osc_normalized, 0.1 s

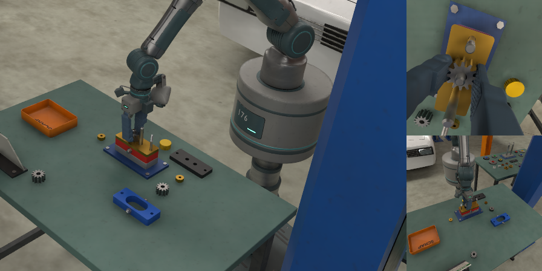R 587 -75 83, 0 0 -100, -98 -21 0, 31. Base. Camera 1520 1192 1170, -57 -60 -56, -77 63 12

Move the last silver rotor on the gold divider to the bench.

[0.001, 0.000, 0.027, 0.000, 0.000, 0.000, 1.00, 0.000, 0.000, 0.000]
